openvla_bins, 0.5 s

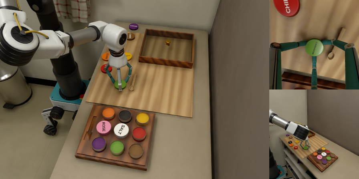R -72 -27 1121, 1 63 77, 91 32 -27, 52, tips 0 -31 197, 29 17 198, -28 17 198. Base. Camera 870, -1 -63 -78

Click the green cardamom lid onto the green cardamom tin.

128 121 68 129 134 135 55 128 128 128 127 129 128 128 128 128 128 128 128
